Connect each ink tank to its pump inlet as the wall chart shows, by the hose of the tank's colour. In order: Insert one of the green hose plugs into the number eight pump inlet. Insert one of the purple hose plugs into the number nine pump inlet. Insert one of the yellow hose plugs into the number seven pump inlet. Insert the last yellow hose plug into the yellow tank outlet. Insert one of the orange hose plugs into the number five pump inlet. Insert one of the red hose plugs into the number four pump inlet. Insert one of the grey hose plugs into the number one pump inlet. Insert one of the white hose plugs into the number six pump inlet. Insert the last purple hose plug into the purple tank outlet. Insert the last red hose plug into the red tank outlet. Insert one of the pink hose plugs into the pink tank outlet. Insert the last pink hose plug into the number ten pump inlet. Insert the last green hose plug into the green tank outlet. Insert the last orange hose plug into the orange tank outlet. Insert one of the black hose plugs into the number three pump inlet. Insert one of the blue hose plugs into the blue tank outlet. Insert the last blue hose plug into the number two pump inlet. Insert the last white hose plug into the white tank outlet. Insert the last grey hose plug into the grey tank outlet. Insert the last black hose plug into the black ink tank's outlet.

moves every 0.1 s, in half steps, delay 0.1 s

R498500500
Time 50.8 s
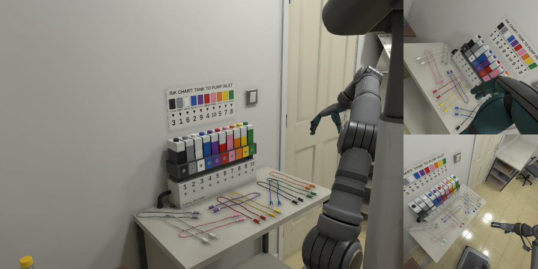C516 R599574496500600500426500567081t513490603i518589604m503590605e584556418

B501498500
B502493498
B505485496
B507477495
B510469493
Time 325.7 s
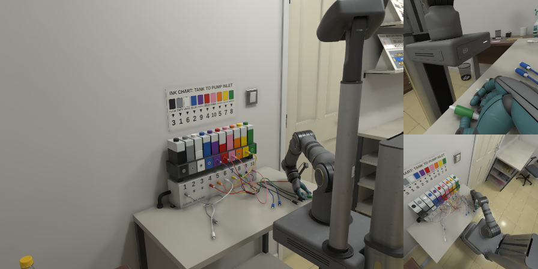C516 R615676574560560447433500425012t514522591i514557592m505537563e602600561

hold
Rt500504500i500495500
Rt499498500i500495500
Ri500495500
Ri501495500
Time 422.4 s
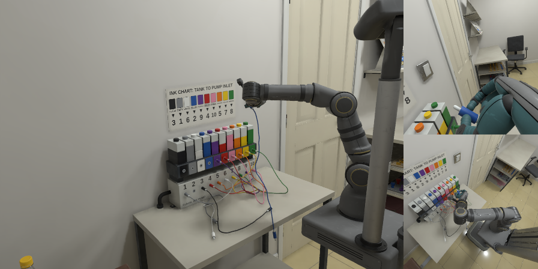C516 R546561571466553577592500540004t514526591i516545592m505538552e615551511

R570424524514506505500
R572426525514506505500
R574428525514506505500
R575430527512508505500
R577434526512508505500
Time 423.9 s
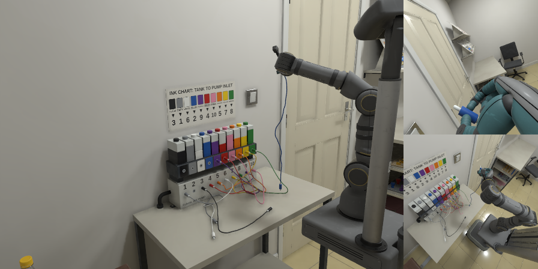C516 R583527583472533590595500530004t514526591i516545592m505538552e635548500

hold
R499500504
hold
hold
hold
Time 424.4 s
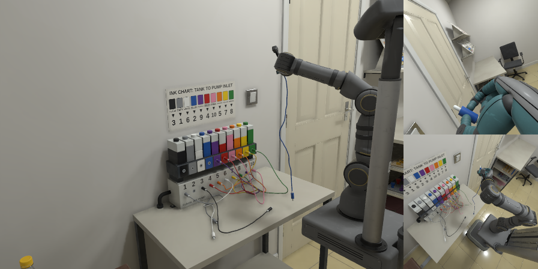C516 R583527583472533590595500530004t514526591i516545592m505538552e634548500

hold
hold
R503500503 B500501500
R505500505 B500502500
R507500504 B501504500
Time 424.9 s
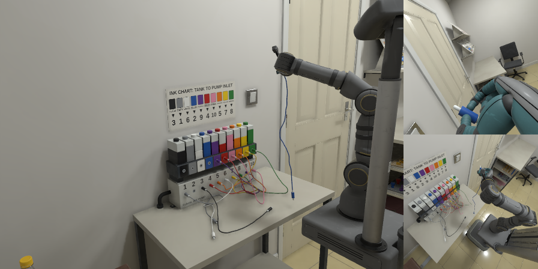C516 R583527583472533590595500530004t514526591i516545592m505538552e634548500

R510500506 B501505500
R510500508 B502506500
R515500509 B502507500
R517500510 B502508500
R519500510 B502509500
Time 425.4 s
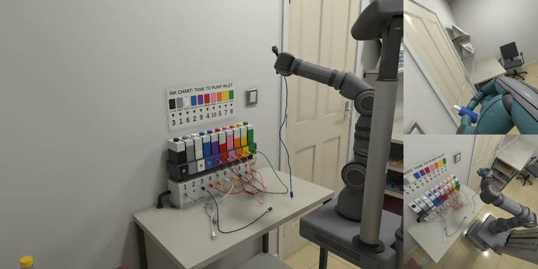C516 R582528583472533590595500530004t514526591i516545592m505538552e633548498

R521500511 B502510500
R524500513 B502511500
R526500512 B502512500
R528500514 B503513500
R528500514 B503514500
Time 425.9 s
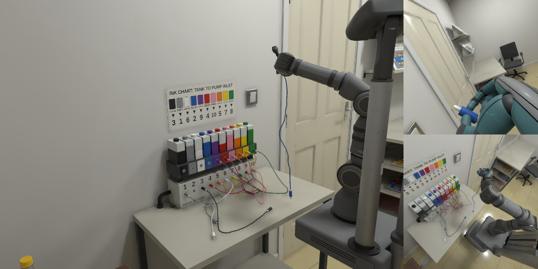C516 R583528583472533590595500530004t514526591i516545592m505538552e631548494

R531498515 B504515500
R532500515 B504515500
R533500517 B504516500
R535500518 B503516500
R535500518 B503517500
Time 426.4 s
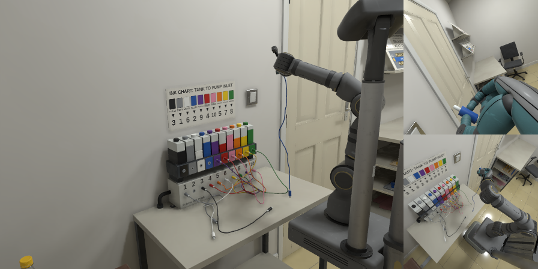C516 R582528583472533590595500530004t514526591i516545592m505538552e627548489

R537500517 B504517500
R537500517 B504518500
R535500518 B504518500
R537498517 B504518500
R537498517 B504518501
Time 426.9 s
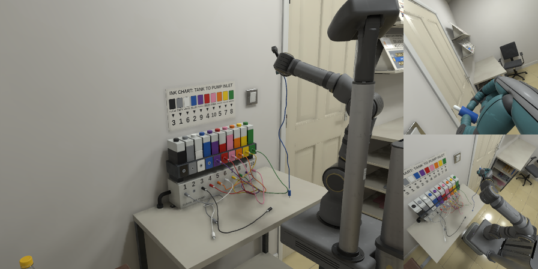C516 R582527583472533590595500530004t514526591i516545592m505538552e621549483

R538500519 B504518501
R537500517 B504518500
R539500517 B504517500
R537500517 B504517500
R537500517 B504517500
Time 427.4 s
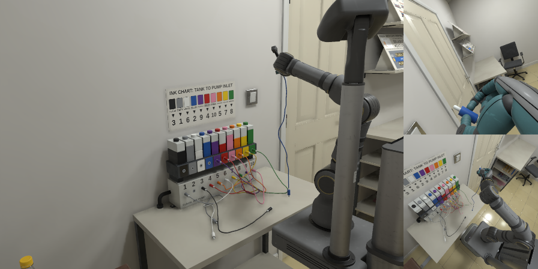C516 R582527583472533590595500530004t514526591i516545592m505538552e615549478

R535500518 B504517500
R533500517 B503516500
R533500517 B503516500
R533500517 B503515500
R531500515 B503514500
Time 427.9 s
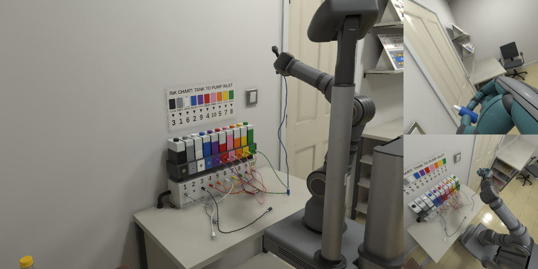C516 R582527583472533590595500530004t514526591i516545592m505538552e609550473

R529500516 B503513500
R528500514 B503513500
R524500513 B503512500
R521500511 B503511500
R521500511 B502510500
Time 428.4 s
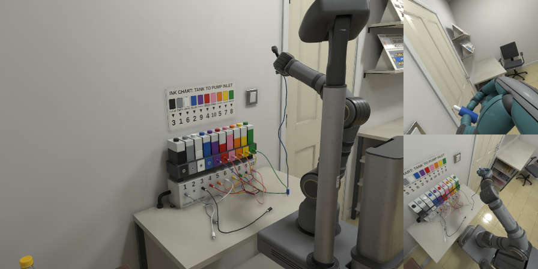C516 R582527583472533590595500530004t514526591i516545592m505538552e603550470

R519500512 B502509500
R516500508 B502508500
R515500509 B502507500
R512500507 B501506500
R510500506 B501504500
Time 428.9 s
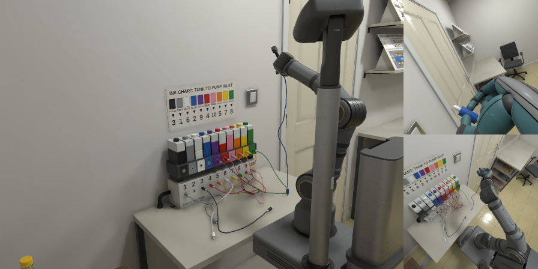C516 R582528583472533590595500530004t514526591i516545592m505538552e600550469

R508500506 B500503500
R506500507
R503500503
hold
hold
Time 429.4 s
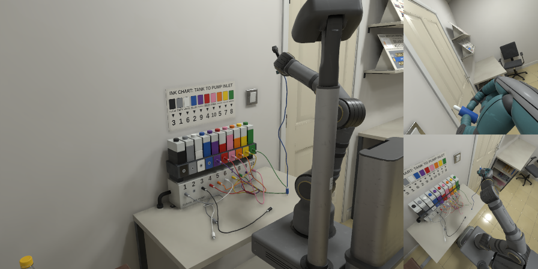C516 R583527583472533590595500530004t514526591i516545592m505538552e598550468

hold
R498522500496496499500
R494546501493494498500
R486574495489490497500
R475590490486486495500t500511495i503487491
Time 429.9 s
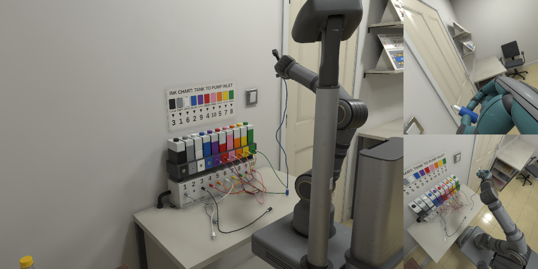C516 R582533583470535589595500532004t514526591i516545592m505538552e600551467

R463598483484484494500t500513493i503486489
R453598477484484494500t501515492i504484487
R446594472484484494500t501517490i504482485
R438590468484484494500t502519489i505481483
R434586465484486494500t502521487i505479481
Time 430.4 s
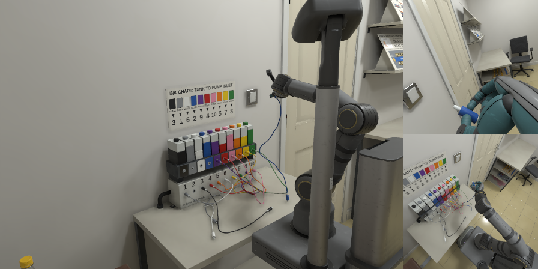C516 R573554577462546580590500543004t514526591i516545592m505538553e604554462

R431584464484488492500
R429582462484488492500
R427580463486488493500
R425578463486490493500
R423578466488490493500
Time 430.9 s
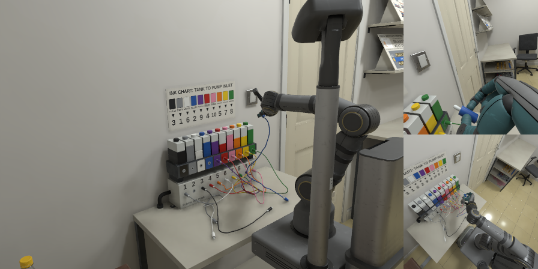C516 R557573568458556571586500551003t514526591i516545592m505538553e606554461

R424580467488492493500
R424580469488492493500t502519489i505480483
R425582473488494493500t501516491i504482485
R424584478488494493500t500513493i503485488m500500499
R422586486488496493500t500509495i503488491
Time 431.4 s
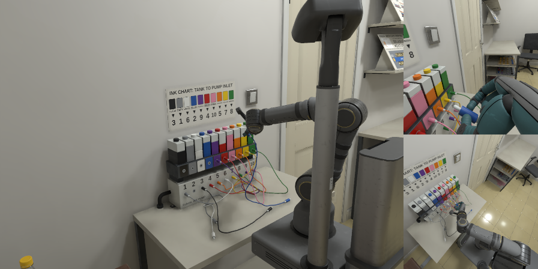C516 R539592560458565563583499556003t514526591i516545593m505538553e600551466

R425588496488496493500t500510495i503487490
R428588508488498495500t500509495i502488491
R430590517488498495500t500510495i503487491m500500501
R432588532490498494500t501513494i503485489
R434586543490498494500t501515492i503484487
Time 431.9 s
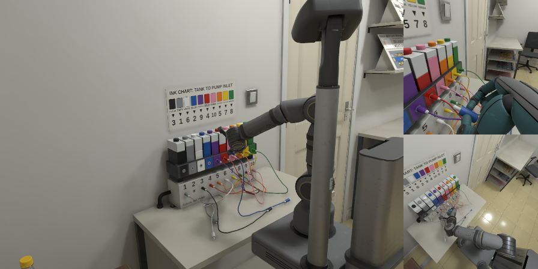C516 R523612560460572556582500558004t514526591i516545592m505538552e584548479

R435580555492498494500t502517490i504482485
R437572563493500496500t502519489i505480483
R443558568495500497500t502521487i505479481
R451544568496500499500
R459526560
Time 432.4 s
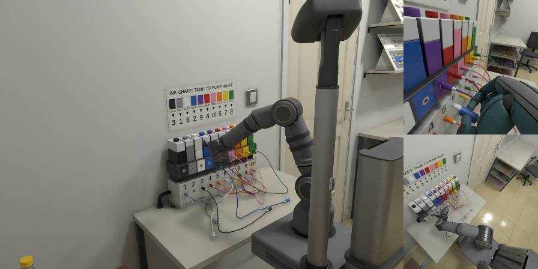C516 R508629573464577552582500558003t514526591i516545592m505538553e564553496

R468516547
R483506529
R493500514
Rt502517490i505481484
Rt501513493i504485488m500500499
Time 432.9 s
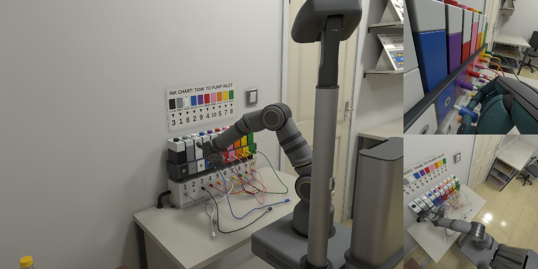C516 R503632580463578551582500558003t514526591i516545593m505538553e557558503

Rt500509495i503488491
hold
hold
hold
R502498500
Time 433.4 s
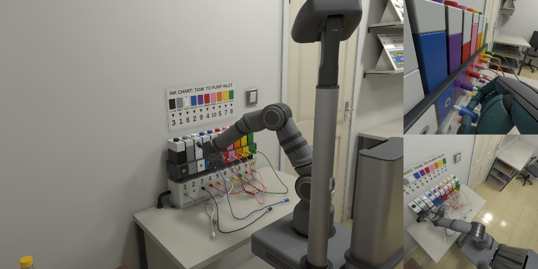C516 R503632580463578551582500558004t514526591i516545592m505538552e557558502

hold
hold
hold
hold
hold
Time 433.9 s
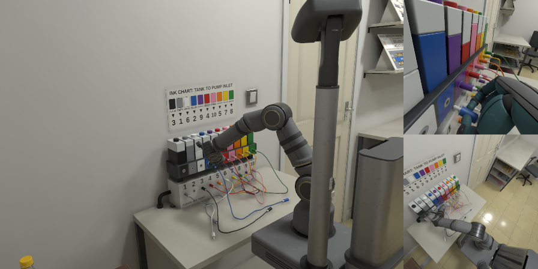C516 R503632580463578551582500558004t514526591i516545592m505538552e557558502

hold
hold
hold
hold
hold
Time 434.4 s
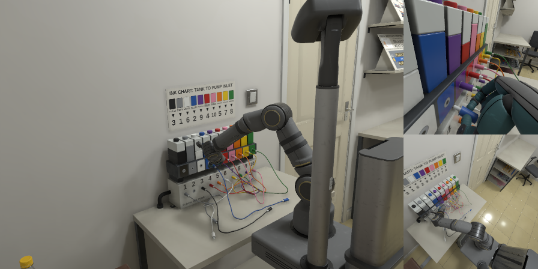C516 R503632580463578551582500558004t514526591i516545592m505538552e557558502

hold
hold
hold
hold
R501500504490502494500
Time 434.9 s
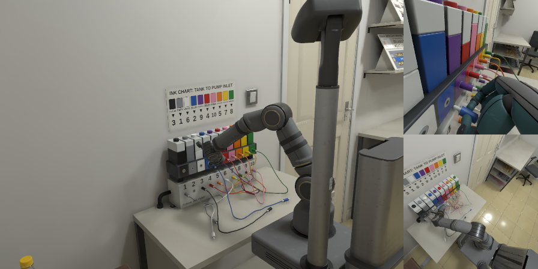C516 R503632580463578551582500558004t514526591i516545592m505538552e557558502

R502500508483504488500
R502502510477506483500
R501502512478506485500
R498500515485504489500
R492498516
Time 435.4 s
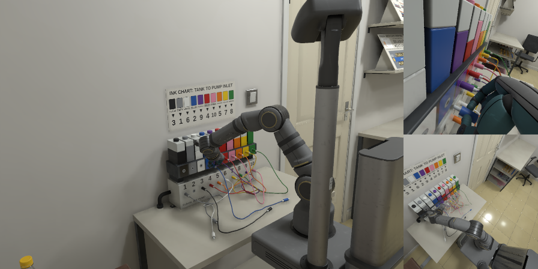C516 R504632581472586543583500555004t514526591i516545592m505538552e555560505

R492498516
R493498512
R496498509
hold
Rt501510495i503487490m500500501
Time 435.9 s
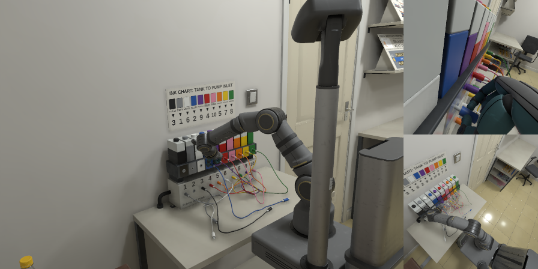C516 R502632584474588540584500555004t513526591i516545592m505538552e554562508

Rt502512494i504485488
Rt502515493i504483487
Rt502517491i504482485
hold
Rt503519489i505481483
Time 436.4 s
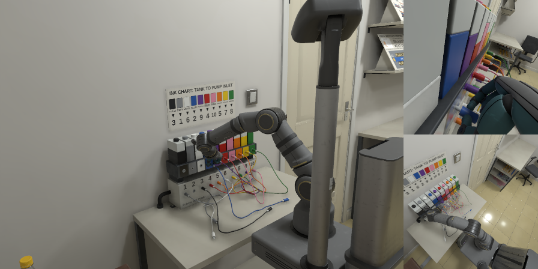C516 R502632584474588540584500555003t513526591i516545592m505538552e553563508

Rt503521487i505479481
hold
hold
R497498505
R493496506
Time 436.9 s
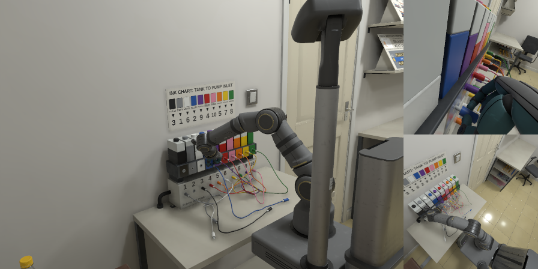C516 R502632584474588540584500555003t513526591i516545592m505538553e553563508

R488496509
R484498512
R483498515
R480498517
R482500517
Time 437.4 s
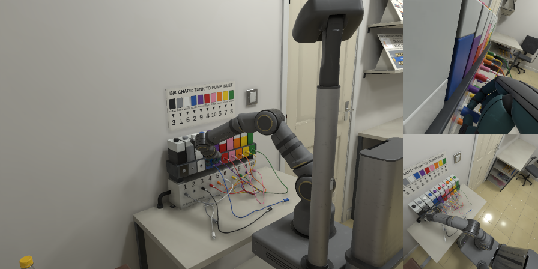C516 R501632585474588540584500554003t512527590i515546593m505538553e552564509

R483500515t506520487i506479482
R495500503
R505500497
R507500496
R504500499
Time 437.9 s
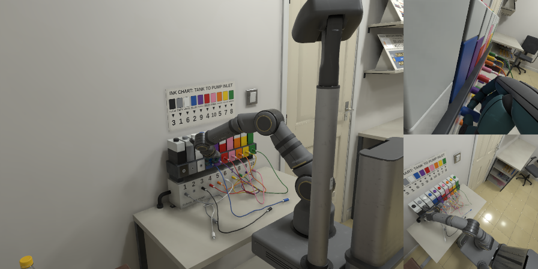C516 R500632586474588541584500555003t513527590i515546593m505538553e552564510

R500498502i505479483
Rt503516490i504482486
Rt502512493i503486490m500500499
Rt502510494i503487491
Rt502513492i503485489
